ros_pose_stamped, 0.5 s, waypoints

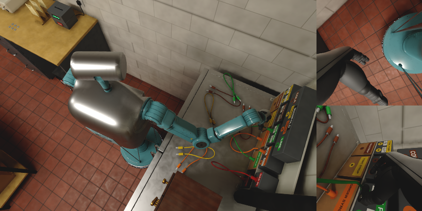R 271 -784 1246, -14 -56 -82, 97 -25 0, 20, tips 17 22 107, 17 72 108, 6 43 74. L 93 230 658, -75 -4 -66, -65 -16 75, 96, tips 15 12 123, 21 -106 124, 4 -106 125. Base. Camera -243 -419 2282, 33 20 -92, 42 -91 -5
right_pose: {position: {x: 0.2711, y: -0.7837, z: 1.2464}, orientation: {x: 0.753, y: 0.585, z: -0.236, w: 0.185}}
right_gripper: {position: 0.0203}
right_thumb: {thumb_x: 0.0166, thumb_y: 0.0224, thumb_z: 0.1069}
right_index: {index_x: 0.0167, index_y: 0.0719, index_z: 0.1078}
right_middle: {middle_x: 0.0063, middle_y: 0.0434, middle_z: 0.0742}
left_pose: {position: {x: 0.0932, y: 0.2296, z: 0.6577}, orientation: {x: 0.698, y: -0.585, z: -0.302, w: 0.282}}
left_gripper: {position: 0.0960}
left_thumb: {thumb_x: 0.0152, thumb_y: 0.0120, thumb_z: 0.1231}
left_index: {index_x: 0.0212, index_y: -0.1057, index_z: 0.1242}
left_middle: {middle_x: 0.0041, middle_y: -0.1062, middle_z: 0.1253}
base: {forward: 0.0000, left: 0.0000, turn_left: 0.000}

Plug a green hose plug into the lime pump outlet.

right_pose: {position: {x: 0.3416, y: -0.7088, z: 1.2215}, orientation: {x: 0.846, y: 0.442, z: -0.263, w: 0.138}}
right_gripper: {position: 0.0452}
right_thumb: {thumb_x: 0.0127, thumb_y: 0.0057, thumb_z: 0.1218}
right_index: {index_x: 0.0153, index_y: 0.0886, index_z: 0.1228}
right_middle: {middle_x: 0.0063, middle_y: 0.0432, middle_z: 0.0740}
left_pose: {position: {x: 0.0937, y: 0.2299, z: 0.6575}, orientation: {x: 0.698, y: -0.585, z: -0.302, w: 0.282}}
base: {forward: 0.0006, left: 0.0001, turn_left: 0.000}
